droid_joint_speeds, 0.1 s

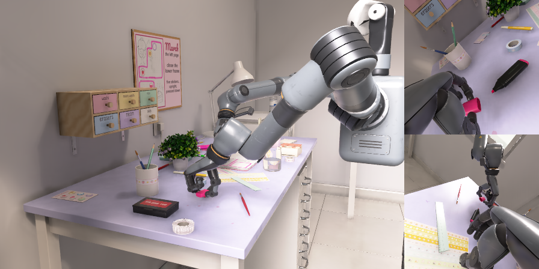R joints 89 42 -79 95 121 -54 -43, 516 84 87, -1 2 -100, -24 97 3, 38, tips 17 19 124, 26 74 125, 6 74 125, -13 40 66. L joints 38 118 -71 139 36 -30 79, 457 363 29, 0 -1 -100, -100 -7 0, 9, tips 17 -28 107, 25 -62 109, 6 -45 64, -13 -42 57. Torso joints 494. Base. Camera -32 1160 376, 51 -84 -17, -86 -52 -2

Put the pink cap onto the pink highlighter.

[0.00, 0.00, 0.00, 0.00, 0.00, 0.00, 0.00, 0.60, 0.000, 0.000, 0.000, 0.000, 0.000, 0.000, 0.000, 0.000, 0.000, 0.000, 0.000, 0.000, 0.04, -0.22, 0.06, 0.08, -0.16, -0.72, 0.70, 1.00, 0.000, 0.000, 0.000, 0.000, 0.000, 0.000, 0.000, 0.000, 0.000, 0.000, 0.000, 0.000, 0.000, 0.000, 0.000, 0.00]
